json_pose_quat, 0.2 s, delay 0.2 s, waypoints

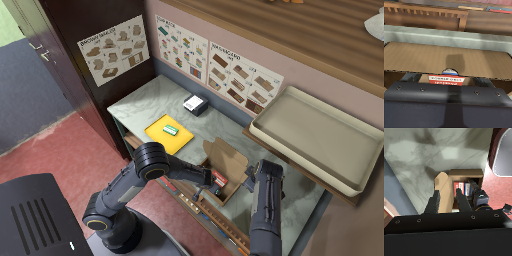R 547 -134 1026, 22 19 -96, -97 3 -22, 34. L 490 11 818, 32 0 -95, 0 100 0, 94. Base. Camera 125 -199 1845, 44 41 -80, 69 -73 0
{"right": {"position": [0.547, -0.134, 1.026], "rotation": [0.148, -0.698, 0.701, -0.010], "gripper": 0.034}, "left": {"position": [0.490, 0.011, 0.818], "rotation": [0.163, 0.001, 0.987, -0.001], "gripper": 0.094}, "base": [0.000, 0.000, 0.000]}

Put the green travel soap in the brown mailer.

{"right": {"rotation": [0.150, -0.692, 0.706, -0.009]}, "left": {"position": [0.490, 0.011, 0.858], "rotation": [0.164, 0.006, 0.986, 0.003]}}
